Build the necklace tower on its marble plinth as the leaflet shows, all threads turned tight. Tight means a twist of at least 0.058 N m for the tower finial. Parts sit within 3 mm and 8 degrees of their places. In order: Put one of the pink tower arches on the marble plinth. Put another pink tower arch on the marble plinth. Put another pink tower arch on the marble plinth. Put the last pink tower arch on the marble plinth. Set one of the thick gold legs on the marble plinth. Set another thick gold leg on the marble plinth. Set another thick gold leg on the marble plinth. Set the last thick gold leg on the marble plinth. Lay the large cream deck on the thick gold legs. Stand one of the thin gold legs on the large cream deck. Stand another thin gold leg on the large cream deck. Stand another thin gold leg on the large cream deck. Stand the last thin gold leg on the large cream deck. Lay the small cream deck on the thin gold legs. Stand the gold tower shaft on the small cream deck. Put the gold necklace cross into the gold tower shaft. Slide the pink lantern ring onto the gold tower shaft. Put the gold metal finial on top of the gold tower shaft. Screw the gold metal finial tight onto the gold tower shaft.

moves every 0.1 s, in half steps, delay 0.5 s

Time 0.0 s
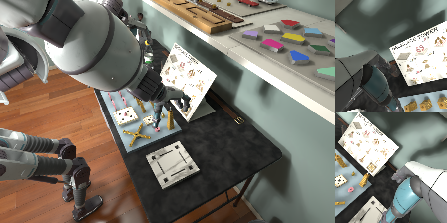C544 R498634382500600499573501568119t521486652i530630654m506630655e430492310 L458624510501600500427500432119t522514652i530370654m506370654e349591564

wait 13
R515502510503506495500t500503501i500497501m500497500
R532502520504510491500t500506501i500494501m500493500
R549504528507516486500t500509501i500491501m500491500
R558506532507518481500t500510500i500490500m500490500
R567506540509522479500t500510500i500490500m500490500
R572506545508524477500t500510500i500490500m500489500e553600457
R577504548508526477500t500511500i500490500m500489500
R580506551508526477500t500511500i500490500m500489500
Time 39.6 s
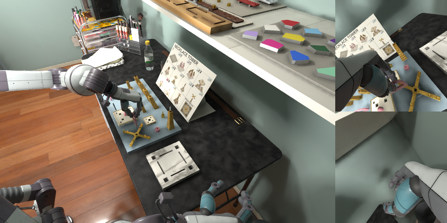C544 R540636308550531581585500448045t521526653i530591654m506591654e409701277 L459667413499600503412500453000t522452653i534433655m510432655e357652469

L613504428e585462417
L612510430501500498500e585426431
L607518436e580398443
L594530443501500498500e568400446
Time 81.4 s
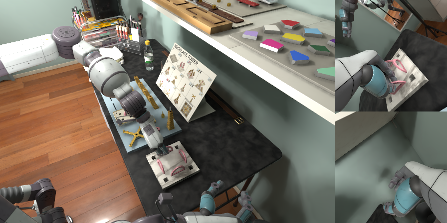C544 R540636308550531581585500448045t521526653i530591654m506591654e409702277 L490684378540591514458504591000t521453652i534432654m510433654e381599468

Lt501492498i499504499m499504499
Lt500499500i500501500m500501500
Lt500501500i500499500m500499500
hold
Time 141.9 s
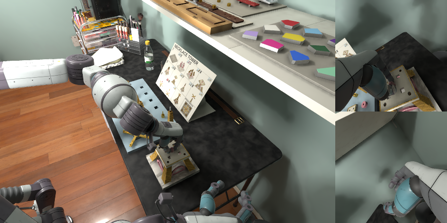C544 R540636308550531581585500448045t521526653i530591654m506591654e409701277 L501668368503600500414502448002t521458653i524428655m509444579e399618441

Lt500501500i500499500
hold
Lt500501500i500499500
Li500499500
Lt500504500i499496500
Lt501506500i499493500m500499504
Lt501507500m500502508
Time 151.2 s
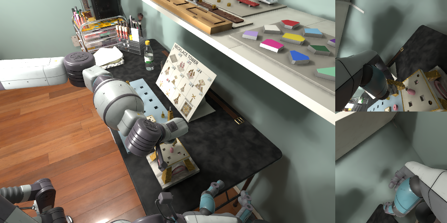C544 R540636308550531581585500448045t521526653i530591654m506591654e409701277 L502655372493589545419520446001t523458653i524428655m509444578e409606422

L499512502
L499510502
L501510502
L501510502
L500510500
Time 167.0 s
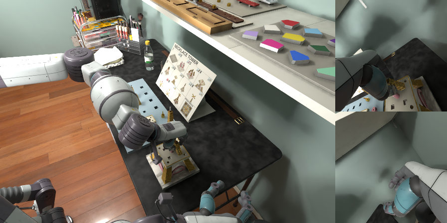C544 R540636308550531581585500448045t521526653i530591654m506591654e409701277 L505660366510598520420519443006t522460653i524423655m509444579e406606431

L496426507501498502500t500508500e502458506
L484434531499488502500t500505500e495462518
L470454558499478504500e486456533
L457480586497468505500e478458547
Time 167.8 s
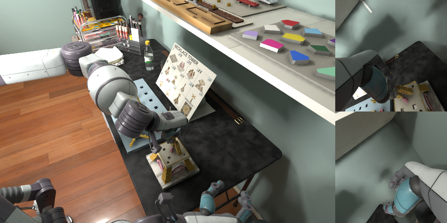C544 R540636308550531581585500448045t521526653i530591654m506591654e409701277 L504646368508598520422519440016t521467653i523417655m509446593e406599433

L440522616495456505500e460430552
L440520616495456505500e458404544
L441520618493456506500e453426548
Re502498499 L441520618493456504500e453448548
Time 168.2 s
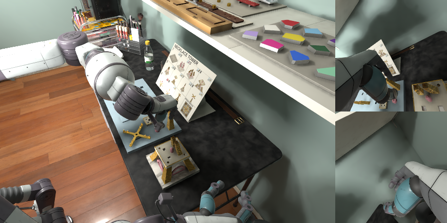C544 R540636308550531581585500448045t521526653i530591654m506591654e409701277 L494645388501598518438515423016t521468653i523416655m509446593e400592444

L441524618493458504500e450472551
L441520618495458503500e448488553
L440522616493458504500e447508556
L440520616494458502500e446478546
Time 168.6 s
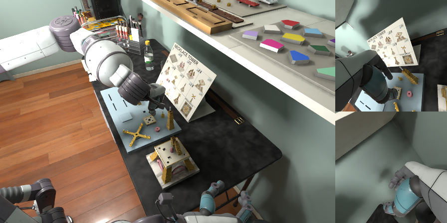C544 R540636308549531581585500448045t521526653i530591654m506591654e409701277 L482649410493599514463510408016t521468653i523416655m509446593e392580455

L438524616494458502500e449456534
L440516614494458502500e446470537
L439520612492458500500e442504547
L440526614494458500500e439520550
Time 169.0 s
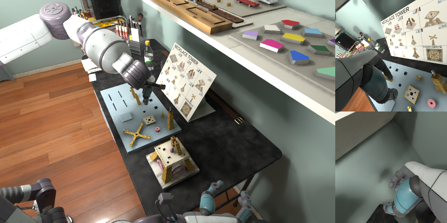C544 R540636308550531581585500448045t521526653i530591654m506591654e409701277 L468654436487599505495504400016t521468653i523416655m509446593e379573469

L442526615494458500500e444522544
Re502500499 L445538602494462500500e448532539
L451548588496468499500e457536534
L468546558498478499500
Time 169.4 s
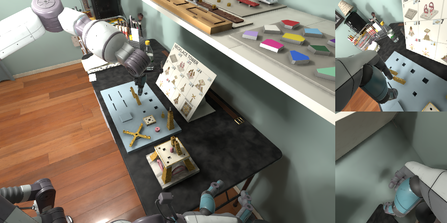C544 R540636308550531581585500448045t521526653i530591654m506591654e409701277 L458657456487599498521500402016t521468653i523416655m509446593e371568475

L484544531500488500500
L494528510
hold
hold
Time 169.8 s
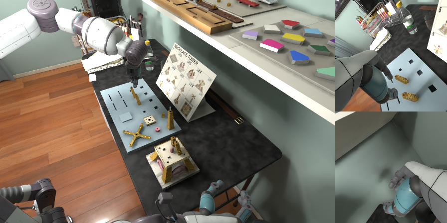C544 R540636309549531581585500448045t521526653i530591654m506591654e409702277 L446663478489599489548495412016t521468653i523416655m509446593e359573484

hold
hold
L500512500
L500524500
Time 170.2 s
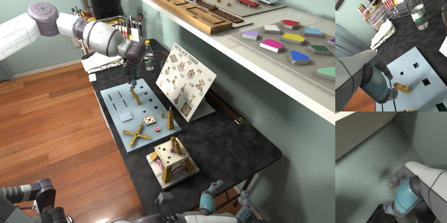C544 R540636308550531581585500448045t521526653i530591654m506591654e409702277 L442672487491599486557494418016t521468653i523416655m509446593e355579487

L500538500501500502500
L501542502t500498500i500503500
L500542500i500503499e511516495
L500532500t501492499i501509498m500500498e506514498
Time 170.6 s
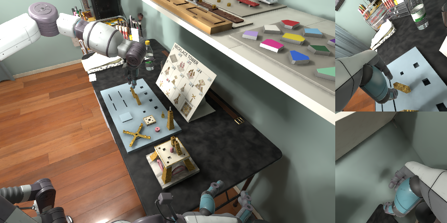C544 R540636308550531581585500448045t521526653i530591654m506591654e409701277 L442672487491599487557494418016t521468653i523416655m509446593e355579487

L500516500t500498500i500501500m500499500e504508499
Lt500496499i500504499m500500499e502504499
Lt499502501i499497501m500500501
Lt500501501i500499501
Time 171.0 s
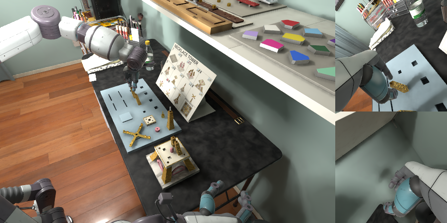C544 R540636308550531581585500448045t521526653i530591654m506591654e409702277 L442678487490599487557495418016t521468653i523417655m509446593e357583487

Lt500498501i500502501
Lt500495500i501505500
Lt500494500i501506500
Lt500494500i501506500
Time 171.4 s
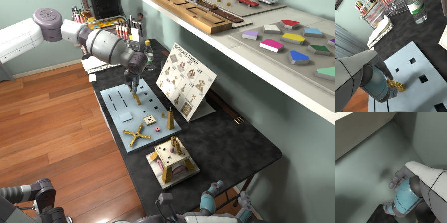C544 R540636308550531581585500448045t521526653i530591654m506591654e409701277 L442682487490599487557495418008t522462652i524422654m509446592e358584486

Lt500495500i501505500
Lt500496498i500504498
Lt501489496i502511496m500500497
Lt502482493i503517493m500501496
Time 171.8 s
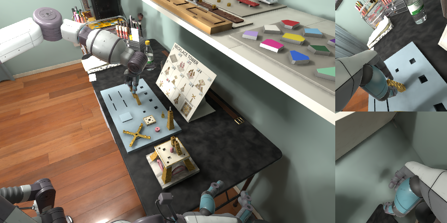C544 R540636308550531581585500448045t521526653i530591654m506591654e409701277 L442682487490599487557495418005t522460653i524424655m509446592e358584486

Lt502482494i503518494m500500496
Lm500500496
Lm500500496
Li503518493m500500496
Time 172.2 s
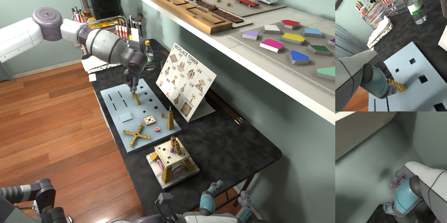C544 R540636308550531581585500448045t521526653i530591654m506591654e409701277 L442682487490599487557495418002t522458653i524427655m509446592e358584486

Lt502482494m500500496
hold
Lm500500496
L500496500
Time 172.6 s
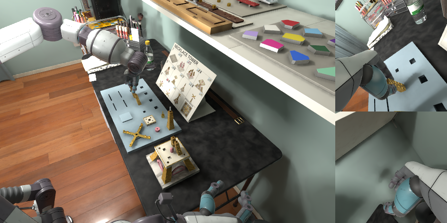C544 R540636308550531581585500448045t521526653i530591654m506591654e409701277 L442682487490599487557495418000t522457653i525427655m509446587e358584486

L500488500
L500476500m500498498
L500466500
L501448498500502500500
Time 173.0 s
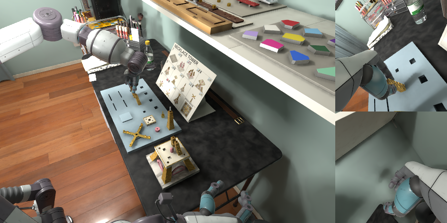C544 R540636308550531581585500448045t521526653i530591654m506591654e409701277 L442682487490599487557495418000t522457653i525428655m509446583e358584486

L502424493500504500500
Re500502500 L505402482500512500500e487442499
L509390464500526500500e486432495
L518400437500544500500e493432489
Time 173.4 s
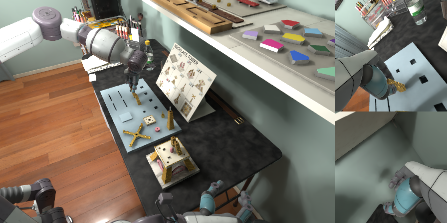C544 R540636308550531581585500448045t521526653i530591654m506591654e409701277 L442680487490599487557495418000t522457653i525428655m509445579e357583486

L524422413499560502500e498440486
L528452397499570502500e508454483
L531478392500576500500e510468485
L532494390500578500500e513480486
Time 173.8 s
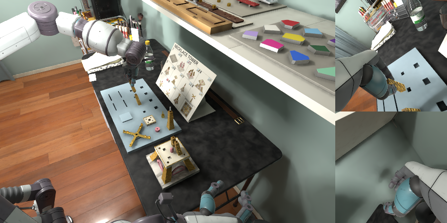C544 R540636309550531581585500448045t521526653i530591654m506591654e409701277 L442666485490599487554495416001t522457653i525428655m509444578e355576487

L532496388498580501500e513480486
L532496388498580501500e513488488
L534496389498580499500e513490488
L539500390498578499500e519498487
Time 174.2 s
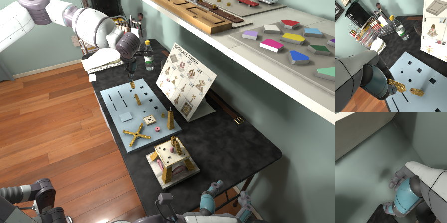C544 R540636308550531581585500448045t521526653i530591654m506591654e409701277 L446650470485599492518495402001t522457653i525428655m509444578e355563484

L542498393498578499500e517496487
L544498395498578499500e518502489
L547498396498580499500e520506488
L551496399498580499500e520510490
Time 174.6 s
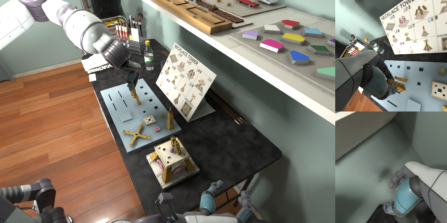C544 R540636308550531581585500448045t521526653i530591654m506591654e409701277 L453648445483598503457495410001t522457653i525428655m509444578e359559480

L554498400496580499500e525516487
L556498402496580499500e529516484
L559500403496578499500e534520480
L563496404498578499500t503482494e539524477
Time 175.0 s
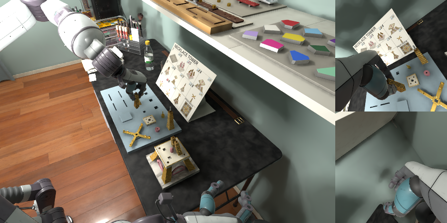C544 R540636308550531581585500448045t521526653i530591654m506591654e409702277 L461648423487598512416495445001t522457653i525428655m509444578e363558477

L566496406498580499500e545534473
L565500410496578499500e549540468
L563502412496576499500e553552465
L559508420496570499500e557562460
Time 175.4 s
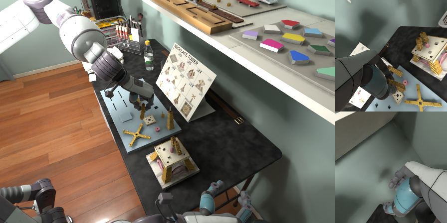C544 R540636308550531581585500448045t521526653i530591654m506591654e409702277 L470647406493598517401494491001t522457653i525428655m509444578e368560474

L554520425496564499500e554574461
L544532440496552499500
L527538464498532499500
L512536484499516498500
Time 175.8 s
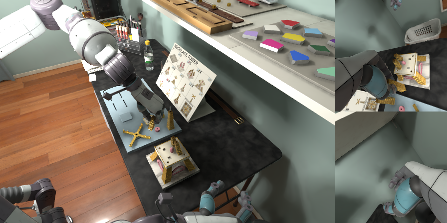C544 R540636308550531581585500448045t521526653i530591654m506591654e409702277 L484647384503598517414494550001t522457653i525428655m509444578e380567465

L505518495
hold
hold
hold
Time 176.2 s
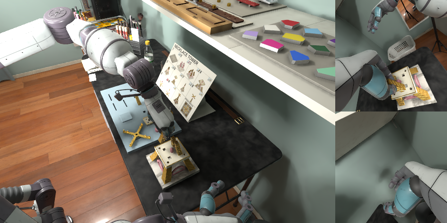C544 R540636308550531581585500448045t521526653i530591654m506591654e409701277 L494651370510599513441495581001t522457653i525428655m509444578e390581458

hold
L501504502
L501508502498500501500
L501512502
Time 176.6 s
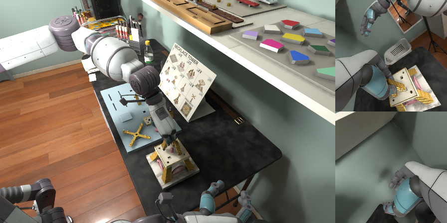C544 R540636308550531581585500448045t521526653i530591654m506591654e409701277 L495654369511599513444496583001t522457653i525428655m509444578e391583457

L501512502
L500512500
L500510500
L499510498
L500510500
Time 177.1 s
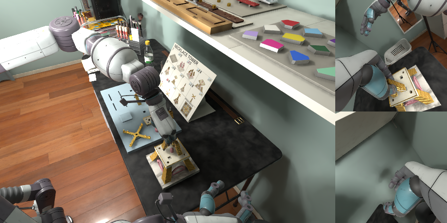C544 R540636308550531581585500448045t521526653i530591654m506591654e409701277 L495655369511599512444496583001t522457653i525428655m509444578e390584457

L498510501e500496500
L500508500
L500508500
L500506500
